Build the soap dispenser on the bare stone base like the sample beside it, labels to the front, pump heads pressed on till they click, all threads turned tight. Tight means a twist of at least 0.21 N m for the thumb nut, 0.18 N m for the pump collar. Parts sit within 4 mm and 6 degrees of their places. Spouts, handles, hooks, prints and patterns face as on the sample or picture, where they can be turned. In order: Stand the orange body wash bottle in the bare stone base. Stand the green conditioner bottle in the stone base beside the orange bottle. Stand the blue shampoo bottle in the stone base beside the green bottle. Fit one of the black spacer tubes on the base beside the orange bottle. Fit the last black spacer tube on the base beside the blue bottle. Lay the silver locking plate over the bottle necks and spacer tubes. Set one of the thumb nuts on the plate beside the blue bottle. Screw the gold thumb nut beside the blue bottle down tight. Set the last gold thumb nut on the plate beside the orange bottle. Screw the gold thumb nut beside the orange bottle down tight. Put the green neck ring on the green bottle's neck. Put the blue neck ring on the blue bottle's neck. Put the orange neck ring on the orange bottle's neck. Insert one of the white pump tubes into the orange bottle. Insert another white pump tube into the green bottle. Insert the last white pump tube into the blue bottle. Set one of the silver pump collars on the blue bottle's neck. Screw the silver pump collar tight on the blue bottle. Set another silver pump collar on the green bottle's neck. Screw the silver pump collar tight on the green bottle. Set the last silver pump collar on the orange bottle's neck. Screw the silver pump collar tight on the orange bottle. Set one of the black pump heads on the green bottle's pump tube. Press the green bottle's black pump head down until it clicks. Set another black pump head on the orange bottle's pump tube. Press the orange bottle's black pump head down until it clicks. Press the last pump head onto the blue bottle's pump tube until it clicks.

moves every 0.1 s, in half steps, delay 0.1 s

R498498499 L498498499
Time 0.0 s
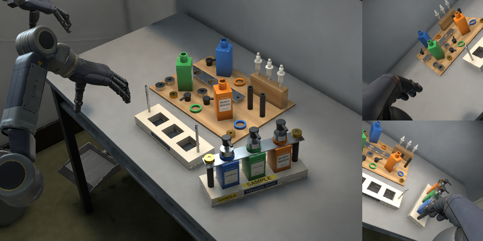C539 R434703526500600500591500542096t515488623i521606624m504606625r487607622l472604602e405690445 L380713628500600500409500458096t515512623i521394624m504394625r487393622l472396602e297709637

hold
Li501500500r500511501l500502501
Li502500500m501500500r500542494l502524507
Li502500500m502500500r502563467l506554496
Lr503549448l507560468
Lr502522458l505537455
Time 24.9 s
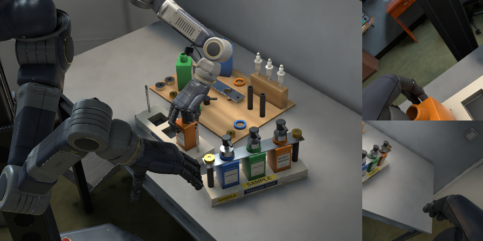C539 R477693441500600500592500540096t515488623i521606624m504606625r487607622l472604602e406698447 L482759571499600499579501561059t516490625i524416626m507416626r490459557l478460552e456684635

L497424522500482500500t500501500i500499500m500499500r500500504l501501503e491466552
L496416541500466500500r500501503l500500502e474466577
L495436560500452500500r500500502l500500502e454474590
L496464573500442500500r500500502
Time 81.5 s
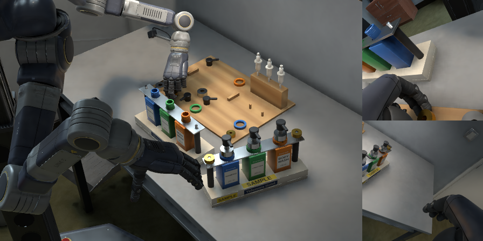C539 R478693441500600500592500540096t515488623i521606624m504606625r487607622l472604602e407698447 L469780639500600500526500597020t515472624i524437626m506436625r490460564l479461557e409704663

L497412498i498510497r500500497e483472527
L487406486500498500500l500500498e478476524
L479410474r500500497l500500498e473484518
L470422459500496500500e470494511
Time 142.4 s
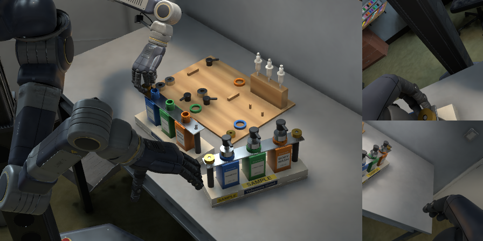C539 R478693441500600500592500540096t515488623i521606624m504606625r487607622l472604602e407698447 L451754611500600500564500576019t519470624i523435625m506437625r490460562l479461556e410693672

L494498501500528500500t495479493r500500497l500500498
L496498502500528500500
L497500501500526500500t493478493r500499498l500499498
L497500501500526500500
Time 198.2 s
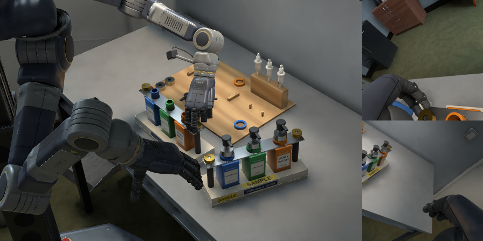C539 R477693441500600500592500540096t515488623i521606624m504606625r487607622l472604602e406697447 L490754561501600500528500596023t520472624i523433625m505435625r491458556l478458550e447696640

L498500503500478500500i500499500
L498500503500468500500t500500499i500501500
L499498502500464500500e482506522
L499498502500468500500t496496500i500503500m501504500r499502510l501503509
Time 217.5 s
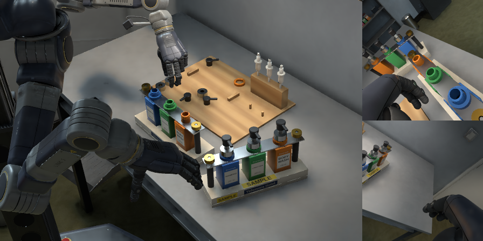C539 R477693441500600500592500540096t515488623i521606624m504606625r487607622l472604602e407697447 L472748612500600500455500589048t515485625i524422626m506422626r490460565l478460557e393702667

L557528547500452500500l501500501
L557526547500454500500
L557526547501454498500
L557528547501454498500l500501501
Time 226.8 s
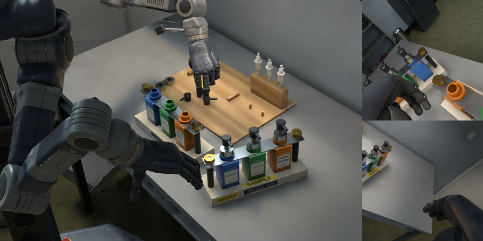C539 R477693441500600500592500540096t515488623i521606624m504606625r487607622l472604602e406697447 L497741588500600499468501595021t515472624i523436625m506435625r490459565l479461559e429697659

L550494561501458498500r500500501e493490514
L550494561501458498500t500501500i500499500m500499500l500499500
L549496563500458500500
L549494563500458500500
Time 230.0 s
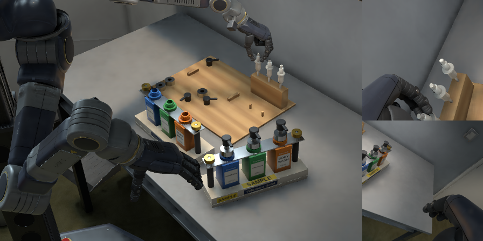C539 R477693441500600500592500540096t515488623i521606624m504606625r487607622l472604602e406698447 L540752640500600500400500500011t515467624i524442626m506440625r490459566l479461560e437693656

Lt500496500i500506500m500505500
Lt500501500i500501499m500505500
Lt500496499i499503499m500502499
Lt501491497i499504498m500502498r500500498l500500498
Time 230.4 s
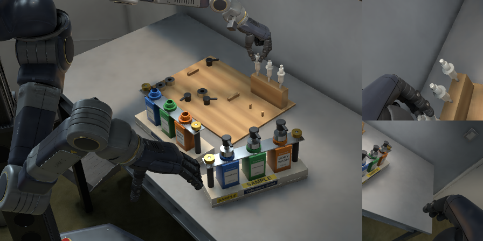C539 R477693441500600500592500540096t515488623i521606624m504606625r487607622l472604602e406698447 L540751640500600500400500500006t515467625i524446626m506445626r490459566l479461560e437693656

Lt501486496i499506498m500503497r500500497
L497496501t501490497i499504498l501500497
L497476501i498505498m499505498r500500497
L499454502t501491497r500500497l501499497e501480513
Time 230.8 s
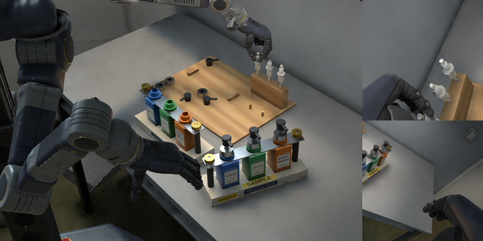C539 R477693441500600500592500540096t515488623i521606624m504606625r487607622l472604602e406698447 L540751640500600500400500500003t515464624i524447625m507444625r490460564l479461557e437693656

L499442502r500500497e501474516
L497436501t500490497r500500497l500500498e504474515
L497434501r500499497l500500498e505474513
L497434501l500500498e506474512
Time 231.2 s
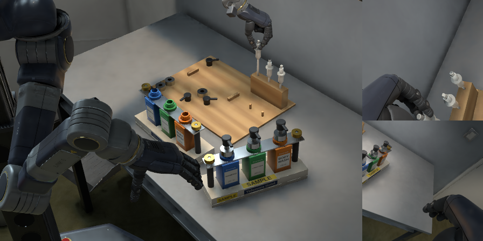C539 R477693441500600500592500540096t515488623i521606624m504606625r487607622l472604602e406698447 L540738640500600500400500499003t515464624i524447625m506445625r490460560l479460554e438688659

L494436498i499506498m500506497r500499497l500499498e502476511
L484442491t501489497e495482514
L455462474500496500500r500499498l500499499e479498520
L429480455500494500500t501489496l500499499e464514521
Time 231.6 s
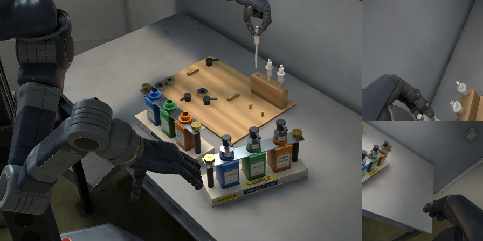C539 R477693441500600500592500540096t515488623i521606624m504606625r487607622l472604602e406698447 L538725638500600500400500499003t515464624i524447625m506445625r490459557l478459552e438683662

L416488446500494500500t501488496r500499499e460524516
L412488441r500499499e463524511
L415484436499502502500i498506498m500507497e470518508
L422480434499510502500e481510506
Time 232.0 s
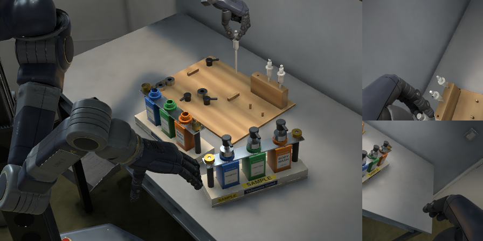C539 R477693441500600500592500540096t515488623i521606624m504606625r487607622l472604602e406697447 L518721624501600500400501496002t515463624i524447626m506445625r490457556l478458551e427689667

L430476429499522502500e489502505
L438470428499530502500e498496503
L446468434500534500500e506490502
L456468438500536500500
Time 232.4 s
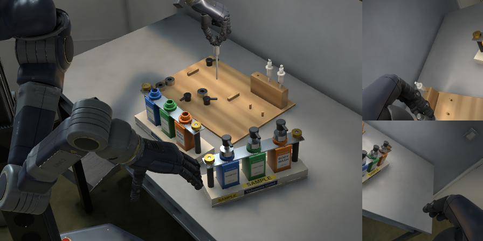C539 R477693441500600500592500540096t515488623i521606624m504606625r487607622l472604602e407697447 L506716610501600500401501513003t515464624i524447626m506445625r490457556l478458551e426689667

L459468440499536502500
L461468441499536502500
L461468441500536500500
L458468442500534500500
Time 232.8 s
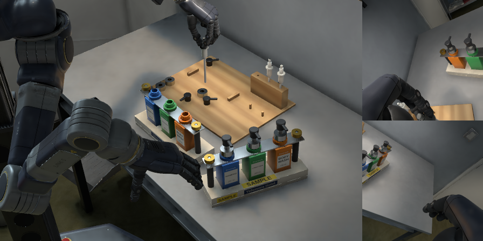C539 R477693441500600500592500540096t515488623i521606624m504606625r487607622l472604602e407698447 L497709597500600500408500540003t515464624i524447626m506445625r490457556l478458551e429686667

L458468442500534500500e527478492
L461468441499536502500
L461468441499536502500
L459470443500534500500
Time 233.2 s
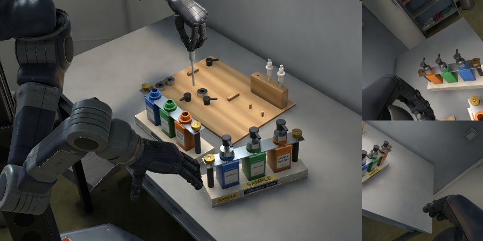C539 R477693441500600500592500540096t515488623i521606624m504606625r487607622l472604602e407697447 L487701582500600500424500565003t515464624i524447626m506445625r490457556l478458551e437681664

L461474441500534500500
L464488443497532501500
L482530466497516501500e507514483
L501570488500498500500e485538494
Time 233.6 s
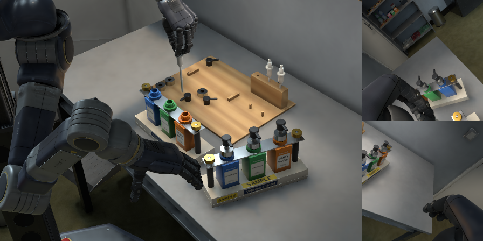C539 R477693441500600500592500540096t515488623i521606624m504606625r487607622l472604602e407697447 L481699570500600500439500579003t515464624i524447626m506445625r490457556l478458551e442679660

L506572502500492500500e477540498
L502550504498494499500e480528501
L501524503
hold
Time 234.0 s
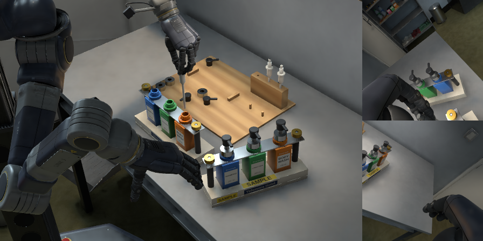C539 R477693441500600500592500540096t515488623i521606624m504606625r487607622l472604602e407697447 L482713570500600500436500577003t515464624i524447626m506445625r490457556l478458551e439686659

L497500501
hold
hold
L495502507496500499500
L496506509493500500500
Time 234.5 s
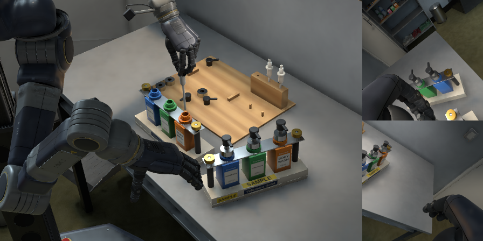C539 R477693441500600500592500540096t515488623i521606624m504606625r487607622l472604602e407697447 L482713570500600499436501577003t515464624i524447626m506445625r490457556l478458551e437688660

L495512507
L496520502
L497526501498498499500
L499532502
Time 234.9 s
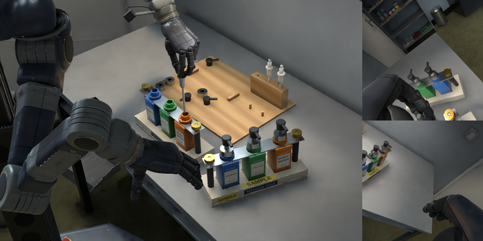C539 R477693441500600500592500540096t515488623i521606624m504606625r487607622l472604602e407697447 L482716571500600496436503577003t515464624i524447626m506445625r490457556l478458551e435690660

L498542503500500500500
L496552502
L499558502e477524498
L499558502e478522497
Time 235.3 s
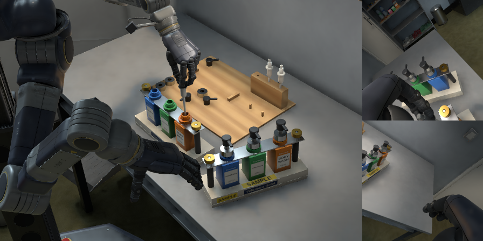C539 R477693441500600500592500540096t515488623i521606624m504606625r487607622l472604602e407697447 L482727571500600496436503576003t515464624i524447626m506445625r490457556l478458551e429697660

L496558502e476522496
L496558502e477522494
L497556501
L499550502
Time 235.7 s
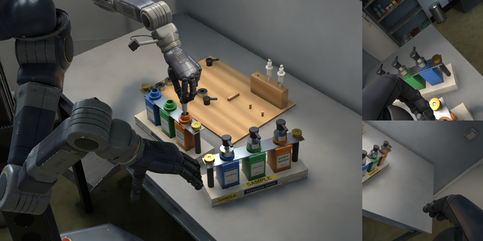C539 R477693441500600500592500540096t515488623i521606624m504606625r487607622l472604602e407697447 L482739571500600496436503576003t515464624i524447626m506445625r490457556l478458551e425700659

L499536502
L497524501
hold
L498502503
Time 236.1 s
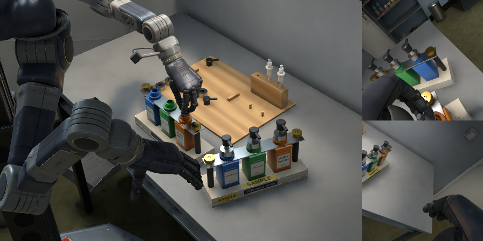C539 R477693441500600500592500540096t515488623i521606624m504606625r487607622l472604602e407697447 L482747571500600496436503576003t515464624i524447626m506445625r490457556l478458551e422704657

hold
hold
Lt500491497i499504498m500506497
L497500501500498500500t500497499i500501499m500502499
Lt500501500i500499500m500499500
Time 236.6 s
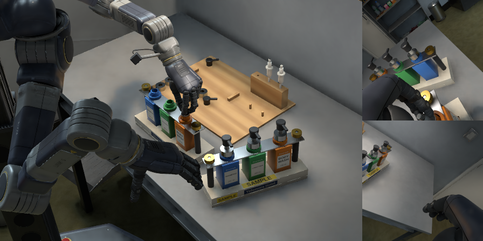C539 R477693441500600500592500540096t515488623i521606624m504606625r487607622l472604602e407697447 L482748571500600496435503576003t515464624i524447625m506445625r490457556l478458551e422704657

L497498501500502500500t500502500i500498500m500498500
Lt500503500i500497500m500497500
L501496503t500504500i500496500m500496500
L506476509500496500500t500508500i500489500m500491500r500502504l500502504
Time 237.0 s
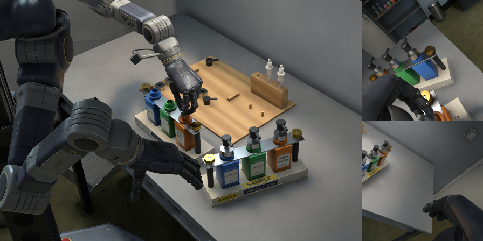C539 R477693441500600500592500540096t515488623i521606624m504606625r487607622l472604602e407697447 L482748571500600496436503577008t515466624i524445625m506442625r490457556l478458551e422704657

L516458519500490500500t500503500i500493500m500496500r500501503l500501503
L542464541500480500500t500503500i500493500m500495500r500502506l501502506
L566480563500470500500m500498500r500501504l501500503e508486510
L578490574502464501500l500500503e510486510
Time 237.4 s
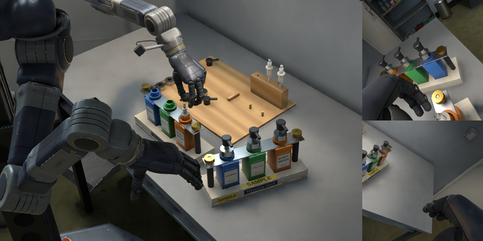C539 R477693441500600500592500540096t515488623i521606624m504606625r487607622l472604602e407698447 L489741577500600496427503569022t515472624i524435625m506435625r490459561l478460556e424701659

L580492575502462501500r500500502l500500502e513488502
L579494572500464500500r500500502e516488499
L579494572500464500500r500500502e521486498
L580492575503462499500r500500502l500500501e527484497
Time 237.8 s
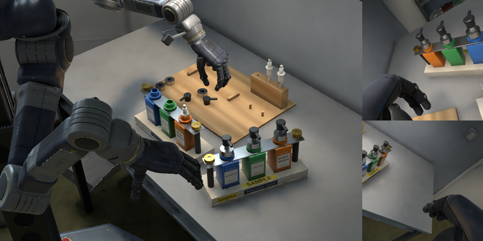C539 R477693441500600500592500540096t515488623i521606624m504606625r487607622l472604602e407697447 L507740593500600497411501546024t515473624i524434625m506434625r490460564l478460558e427698660

L580492575503462499500e529482493
L578492574503464499500e533480491
L578492574503464499500e538478487
L578492574501462498500e540476484
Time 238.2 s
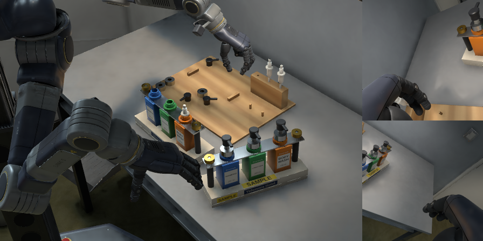C539 R477693441500600500592500540096t515488623i521606624m504606625r487607622l472604602e407697447 L523738608500600498403500522024t515473624i524434625m506434625r490460565l478460559e433695658

L579492572501462498500e544472479
L579494572501464498500e548470473
L573498567501466498500e548470470
L547514547503476499500
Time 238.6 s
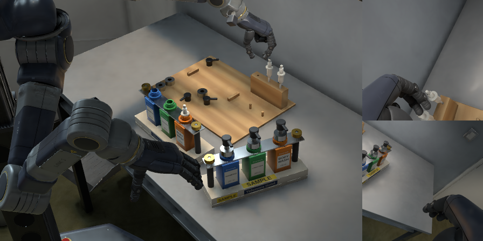C539 R477693441500600500592500540096t515488623i521606624m504606625r487607622l472604602e406697447 L541737624500600499400500494024t515473624i524434625m506434625r490460565l478460559e442689654

L523528523503488499500
L506522509
hold
hold
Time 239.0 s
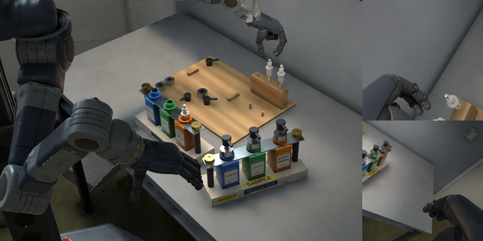C539 R477693441500600500592500540096t515488623i521606624m504606625r487607622l472604602e406698447 L549741630500600500402500482024t515473624i524434625m506434625r490460565l478460559e447687649

hold
L496516502
L496530502498500499500
L496536502
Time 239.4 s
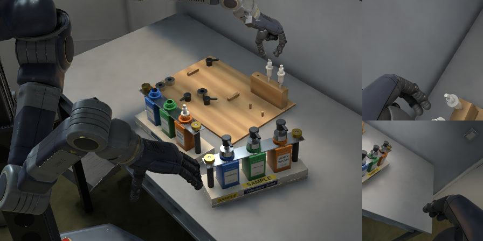C539 R477693441500600500592500540096t515488623i521606624m504606625r487607622l472604602e406698447 L548744630500600500402500483024t515473624i524434625m506434625r490460565l478460559e447688649

L497534501
L497528501
L497520501t500496500i500505500m500505500
L497510501t500495500
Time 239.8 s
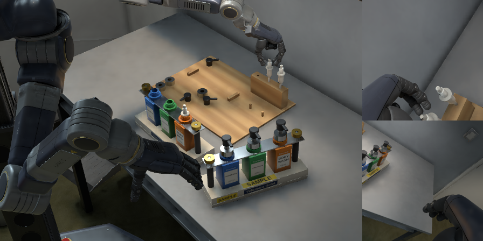C539 R477693441500600500592500540096t515488623i521606624m504606625r487607622l472604602e406697447 L549751631500600499402500482024t515473624i524434625m506434625r490460565l478460559e446691647

L497502501501498498500i500506500m500505500
Lt500496500i500506500m500506500
L496498502500502500500t500496500i500506500m500505500
Lt500498500i500506500m500501500
